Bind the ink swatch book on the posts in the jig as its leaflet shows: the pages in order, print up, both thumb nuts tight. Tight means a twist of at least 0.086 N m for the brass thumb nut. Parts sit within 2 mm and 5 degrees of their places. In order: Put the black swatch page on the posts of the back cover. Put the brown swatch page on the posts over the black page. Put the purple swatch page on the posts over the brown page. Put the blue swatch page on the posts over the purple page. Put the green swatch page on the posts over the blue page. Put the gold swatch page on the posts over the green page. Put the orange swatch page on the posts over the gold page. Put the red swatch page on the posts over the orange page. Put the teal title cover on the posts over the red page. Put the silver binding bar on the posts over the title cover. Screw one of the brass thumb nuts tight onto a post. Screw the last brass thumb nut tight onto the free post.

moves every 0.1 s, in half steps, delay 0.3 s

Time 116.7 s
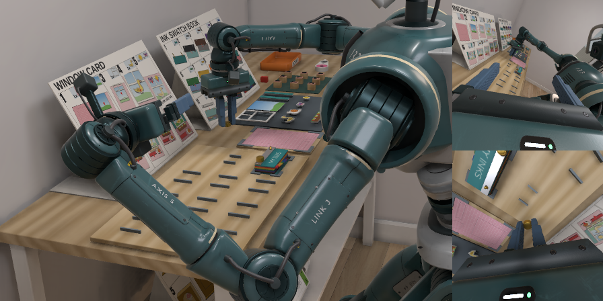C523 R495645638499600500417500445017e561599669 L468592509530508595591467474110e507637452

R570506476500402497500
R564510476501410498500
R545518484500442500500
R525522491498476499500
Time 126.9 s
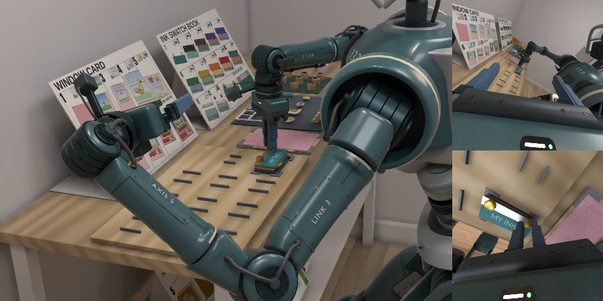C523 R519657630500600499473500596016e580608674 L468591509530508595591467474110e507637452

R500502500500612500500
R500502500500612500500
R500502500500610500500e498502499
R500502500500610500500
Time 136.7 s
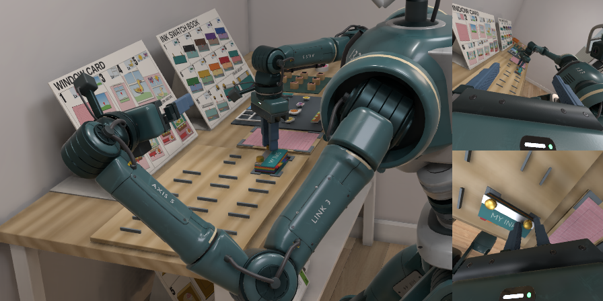C523 R519658629500600500450500587026e579608674 L468592509530508595591467474110e507637452

R500500500500388500500e500488503
R500500500500388500500
R500500500500388500500
R500500500500390500500
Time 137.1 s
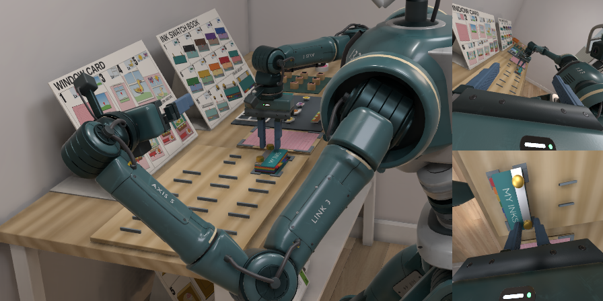C523 R519658629499600500403500523026e579607674 L468592509530508595591467474110e507637452

R500500500500390500500
R500500500500388500500
R500500500501388498500
R500500500501390498500
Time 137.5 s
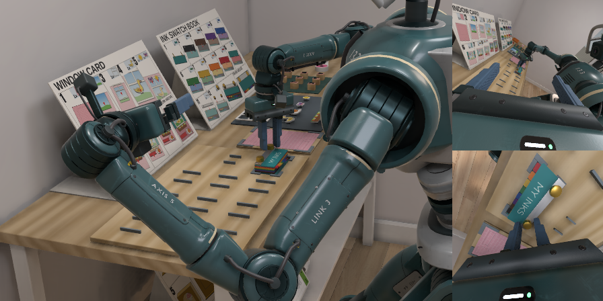C523 R519658629499600499417499444026e580605675 L468592509530508595591467474110e507637452

R500500500500388500500
R500500500500396500482
R500500500500434500500e499490502
R500502500500484500500
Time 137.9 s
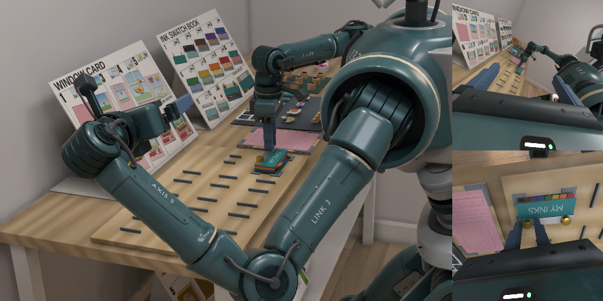C523 R519658629500600499485499401026e579605675 L468592509530508595591467474110e507637452

R500502500500542500500
R500502500500586500500
R500502500500608500500
R500502500500612500500
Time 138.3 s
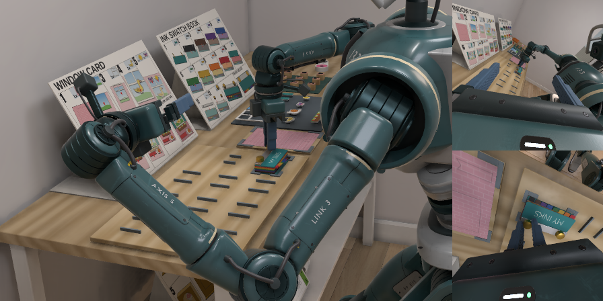C523 R519658630500600499518500402017e579603675 L468592509530508595591467474110e507637452

R500502500500612500500
R500502500500612500500
R500502500500610500500
R500502500500610500500e500500500
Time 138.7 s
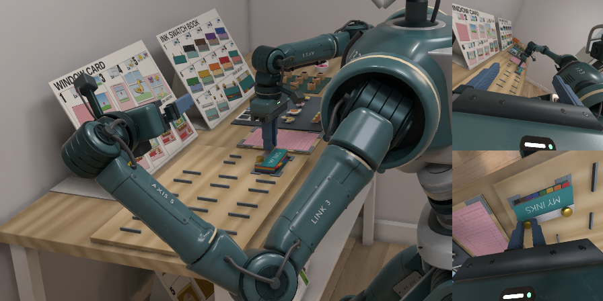C523 R519658630500600500444500417017e579605675 L468592509530508595591467474110e507637452

R500502500500612500500
R500502500500612500500
R500502500500612500500
R500502500500612500500
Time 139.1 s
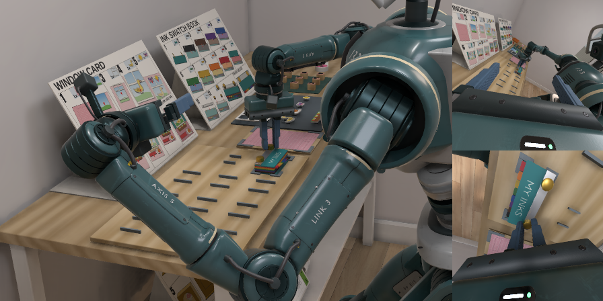C523 R519658630500600500401500484017e579606674 L468591509530508595591467474110e507637452

R500502500500612500500
R500502500500612500500
R500502500500610500500e500500500
R500502500500610500500
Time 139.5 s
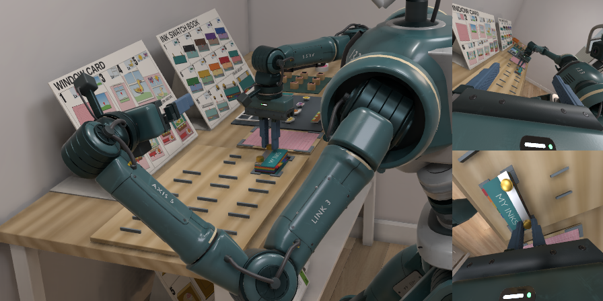C523 R519658630500600499416500554017e579607674 L468592509530508595591467474110e507637452

R500502500500612500500
R500502500500612500500
R500502500500612500500
R500502500500610500500
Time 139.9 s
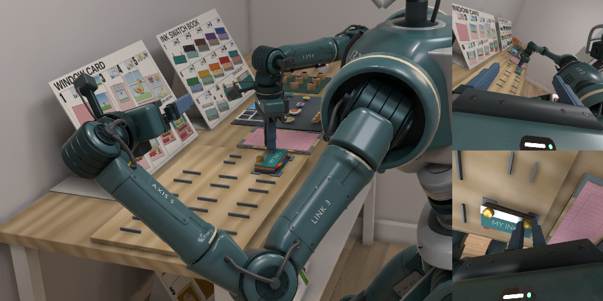C523 R519658630500600499482501598017e580608674 L468592509530508595591467474110e507637452

R500502500500610500500
R500502500500612500500
R500502500500612500500e498502499
R500502500500612500500
